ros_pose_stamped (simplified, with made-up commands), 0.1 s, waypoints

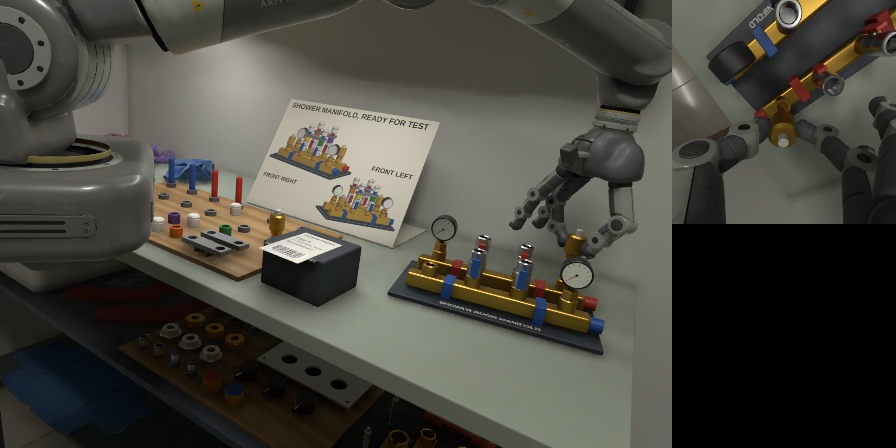R 803 -39 130, -2 3 -100, -13 99 3, 23, tips 0 -25 175, 30 95 176, 0 21 177, -30 97 176. Camera 172 -561 330, 36 88 -30, 93 -34 12
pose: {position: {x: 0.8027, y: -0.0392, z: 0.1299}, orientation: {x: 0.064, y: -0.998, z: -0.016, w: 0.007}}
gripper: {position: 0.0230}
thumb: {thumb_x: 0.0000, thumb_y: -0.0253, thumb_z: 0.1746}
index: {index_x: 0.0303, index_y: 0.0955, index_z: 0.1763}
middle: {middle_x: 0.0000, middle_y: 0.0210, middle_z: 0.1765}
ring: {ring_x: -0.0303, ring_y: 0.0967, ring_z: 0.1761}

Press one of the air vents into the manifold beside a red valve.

pose: {position: {x: 0.8039, y: -0.0393, z: 0.1177}, orientation: {x: 0.064, y: -0.998, z: -0.015, w: 0.002}}
gripper: {position: 0.0092}
thumb: {thumb_x: 0.0000, thumb_y: -0.0051, thumb_z: 0.1669}
index: {index_x: 0.0303, index_y: 0.0951, index_z: 0.1764}
middle: {middle_x: 0.0000, middle_y: -0.0096, middle_z: 0.1627}
ring: {ring_x: -0.0303, ring_y: 0.0974, ring_z: 0.1753}
